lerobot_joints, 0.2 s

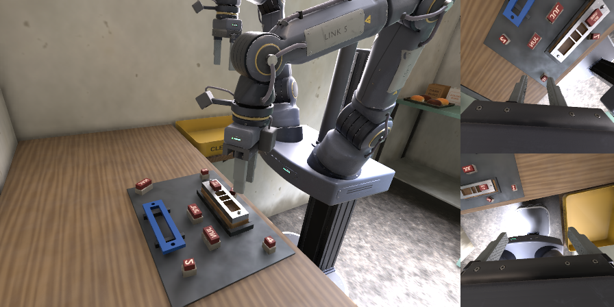R joints -33 10 2 89 -17 93 36, 363 -99 1202, 0 0 -100, 0 -100 0, 110. L joints 7 22 3 89 -23 69 -45, 479 300 1039, -1 0 -100, -76 -65 1, 35. Torso joints 536. Camera 690 661 1295, -40 -81 -43, -91 41 7
{"right_j1.pos": -33.2, "right_j2.pos": 10.1, "right_j3.pos": 2.3, "right_j4.pos": 89.0, "right_j5.pos": -16.6, "right_j6.pos": 92.7, "right_j7.pos": 36.4, "right_grip.pos": 100, "left_j1.pos": 6.9, "left_j2.pos": 22.5, "left_j3.pos": 3.3, "left_j4.pos": 88.9, "left_j5.pos": -22.7, "left_j6.pos": 69.1, "left_j7.pos": -45.3, "left_grip.pos": 32, "t1.pos": 536.2}

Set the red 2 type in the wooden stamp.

{"right_j1.pos": -32.4, "right_j2.pos": 8.5, "right_j3.pos": 1.9, "right_j4.pos": 90.1, "right_j5.pos": -16.7, "right_j6.pos": 93.0, "right_j7.pos": 35.2, "right_grip.pos": 100, "left_j1.pos": 11.0, "left_j2.pos": 33.4, "left_j3.pos": 6.5, "left_j4.pos": 78.5, "left_j5.pos": -25.4, "left_j6.pos": 68.2, "left_j7.pos": -67.8, "left_grip.pos": 32, "t1.pos": 536.2}
